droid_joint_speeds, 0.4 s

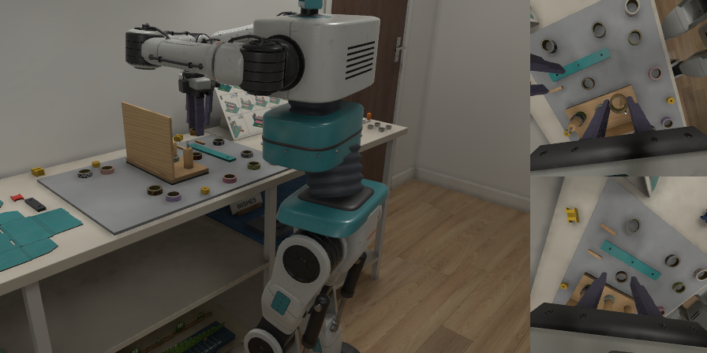R joints 96 30 -107 69 -69 74 112, 563 -169 926, -4 19 -98, -98 -21 0, 56. L joints 93 5 -95 80 94 -85 140, 460 -36 943, 1 -1 -100, -91 42 -1, 41. Torso joints 384. Base. Camera -455 1039 1359, 49 -79 -38, -85 -53 2

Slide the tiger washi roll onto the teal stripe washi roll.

[-0.29, -0.08, 0.05, 0.04, 0.05, -0.24, -0.16, 0.57, 0.02, 0.23, -0.01, 0.16, 0.00, -0.01, 0.43, 0.72, -0.002, 0.000, 0.000, 0.000]
